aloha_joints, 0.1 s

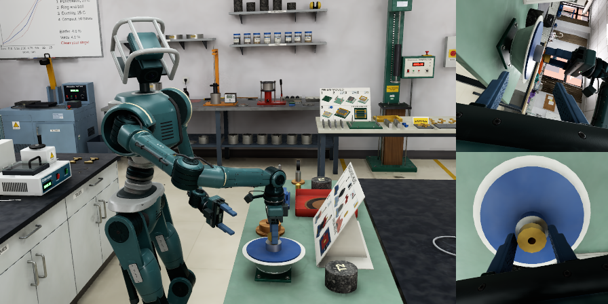R joints 70 33 -85 74 -105 80 -151, 536 -199 896, -1 0 -100, -23 97 0, 49. L joints 7 20 -70 103 -60 -35 -12, 367 -83 885, 79 -58 -20, 16 -12 98, 70. Torso joints 481. Base. Camera 721 -1628 1564, -22 94 -25, 98 22 -3
[0.127, 0.343, -1.219, 1.801, -1.046, -0.605, -0.213, 0.63, 1.216, 0.571, -1.482, 1.289, -1.824, 1.394, -2.642, 0.45, 0.481, 0.000, 0.000, 0.000]

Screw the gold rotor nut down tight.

[0.127, 0.343, -1.219, 1.801, -1.046, -0.605, -0.213, 0.63, 1.217, 0.571, -1.483, 1.288, -1.823, 1.394, -2.653, 0.45, 0.481, 0.000, 0.000, 0.000]
